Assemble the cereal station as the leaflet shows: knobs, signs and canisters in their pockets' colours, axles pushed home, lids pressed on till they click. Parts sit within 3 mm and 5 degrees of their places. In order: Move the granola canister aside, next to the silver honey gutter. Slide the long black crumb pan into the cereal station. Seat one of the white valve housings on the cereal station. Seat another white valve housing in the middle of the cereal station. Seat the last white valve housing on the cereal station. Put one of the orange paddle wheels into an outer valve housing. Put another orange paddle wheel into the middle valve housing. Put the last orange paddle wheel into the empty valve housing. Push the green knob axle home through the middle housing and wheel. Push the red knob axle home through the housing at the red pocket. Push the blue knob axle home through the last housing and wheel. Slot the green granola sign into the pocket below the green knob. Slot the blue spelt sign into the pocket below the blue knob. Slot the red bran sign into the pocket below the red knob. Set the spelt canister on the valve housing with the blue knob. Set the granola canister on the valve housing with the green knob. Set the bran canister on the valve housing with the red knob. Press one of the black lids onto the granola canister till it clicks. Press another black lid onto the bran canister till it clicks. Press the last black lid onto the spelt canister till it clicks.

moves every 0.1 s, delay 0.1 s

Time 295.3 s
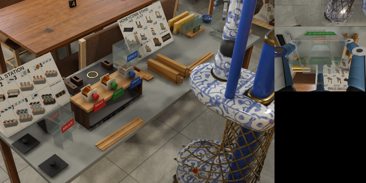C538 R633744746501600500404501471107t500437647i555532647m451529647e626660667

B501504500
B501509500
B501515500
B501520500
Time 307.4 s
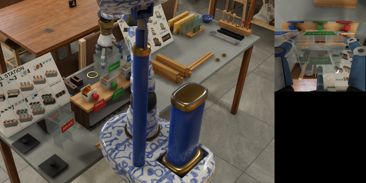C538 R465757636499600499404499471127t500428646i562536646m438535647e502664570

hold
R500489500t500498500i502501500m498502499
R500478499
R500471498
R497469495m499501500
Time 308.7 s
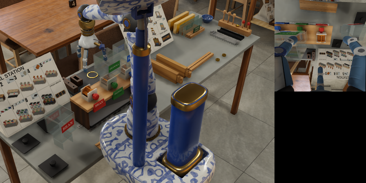C538 R442745604500600500406500465132t500426646i564537646m436537646e500658551

R463527454500496500500
R463529455500496501500
R463531456500497501500
R464532456
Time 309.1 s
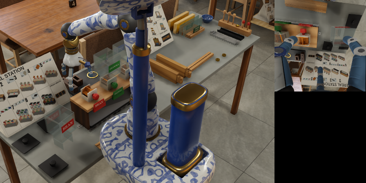C538 R427757584501600500408501460132t500426646i564537646m436537646e494660553

R467530460
R470529464
R475525470
R480521477
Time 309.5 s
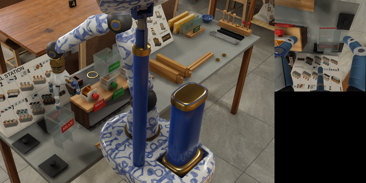C538 R415770568501600500408501460132t500426646i564537646m436537646e483664558

R488519487500499502500
R495517495
R499511499
hold
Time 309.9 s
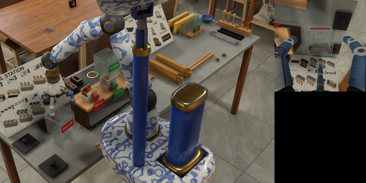C538 R412776564500600500408500460132t500426646i564537646m436537646e478666560

R500500500500500500500
hold
R501501500
R503508499
R504516498
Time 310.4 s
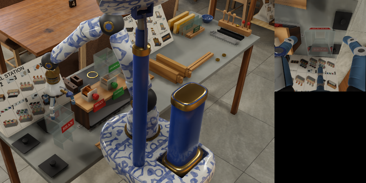C538 R412777564500600500408500460132t500426646i564537646m436537646e478666560

R504522498
R504524498500501500500
R502524499
R501523499
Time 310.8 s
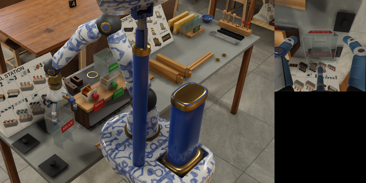C538 R414786563500600500408500461132t500426646i564537646m436537646e473669562

R500520501
R500515500
R500509500
hold
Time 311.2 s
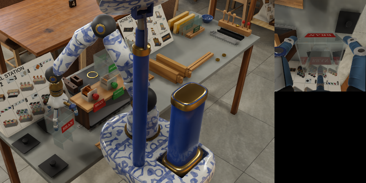C538 R414794563500600500408500460132t500426646i564537646m436537646e469672564

hold
hold
Rt500506500i494497500m505497500
hold
hold
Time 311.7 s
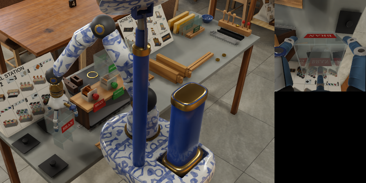C538 R414795563500600500408500461123t500430646i560535646m440535647e469672564

Rt500502500i495497500m504497500
Rt500501500i494497500m505497500
Rt500502500i494497500
Rt500503500i499499500m501500500
Rt500500501i497498501m502499501
Rt500510501i485491501m515491501
Rt500520501i471483499m528483499
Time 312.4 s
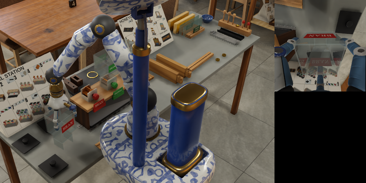C538 R414795563500600500408500461115t500433647i555532646m444533647e469672564

Rt500528499i463478495m536479495
hold
hold
Rm534482496
